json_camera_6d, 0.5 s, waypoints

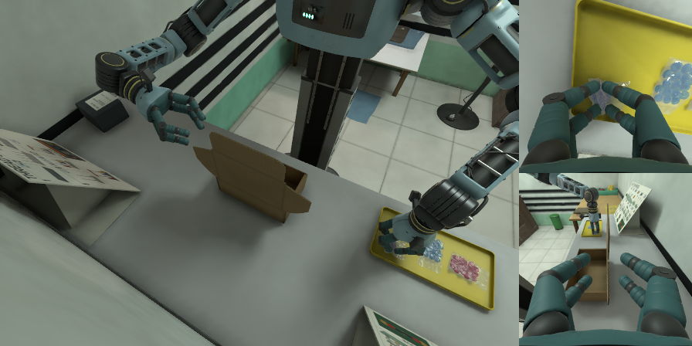R -156 -103 575, 82 57 1, -49 72 -49, 39, tips 18 -28 131, 19 28 131, -19 28 131, -19 -28 132. L 347 181 641, 0 57 82, 96 24 -17, 1, tips 19 3 128, 19 -15 128, -19 -12 127, -19 7 126. Base. Camera 653, -1 -57 -82
{"right": {"position": [-0.156, -0.103, 0.575], "rotation": [0.286, -0.394, -0.873, -0.495, 0.720, -0.487], "gripper": 0.039, "thumb": [0.018, -0.028, 0.131], "index": [0.019, 0.028, 0.131], "middle": [-0.019, 0.028, 0.131], "ring": [-0.019, -0.028, 0.132]}, "left": {"position": [0.347, 0.181, 0.641], "rotation": [0.295, -0.785, 0.544, 0.955, 0.240, -0.172], "gripper": 0.001, "thumb": [0.019, 0.003, 0.128], "index": [0.019, -0.015, 0.128], "middle": [-0.019, -0.012, 0.127], "ring": [-0.019, 0.007, 0.126]}, "base": [0.000, 0.000, 0.000]}

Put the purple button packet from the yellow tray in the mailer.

{"right": {"position": [-0.157, -0.103, 0.574], "rotation": [0.286, -0.394, -0.873, -0.495, 0.720, -0.487], "gripper": 0.040, "thumb": [0.018, -0.028, 0.132], "index": [0.019, 0.029, 0.131], "middle": [-0.019, 0.028, 0.131], "ring": [-0.019, -0.028, 0.132]}, "left": {"position": [0.346, 0.156, 0.605], "rotation": [0.295, -0.785, 0.545, 0.956, 0.240, -0.171], "gripper": 0.000, "thumb": [0.019, -0.005, 0.124], "index": [0.019, -0.005, 0.124], "middle": [-0.019, -0.004, 0.123], "ring": [-0.019, -0.002, 0.121]}, "base": [0.000, 0.000, 0.000]}
